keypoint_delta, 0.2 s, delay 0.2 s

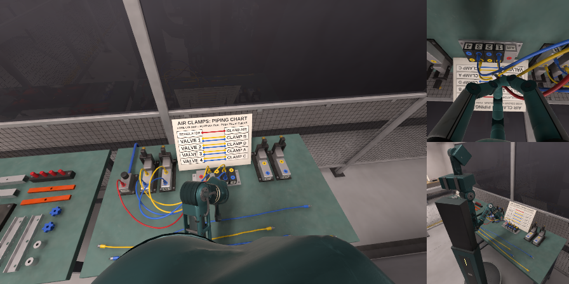R -3 662 312, -7 79 61, -92 -29 27, 0, tips 0 0 150, 10 6 152, -10 6 152. Base. Head -34 51. Camera 869, 0 78 63, 100 0 0

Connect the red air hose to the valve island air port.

R487541571453512484424452521t500524481i466481470m533481471 B500500500
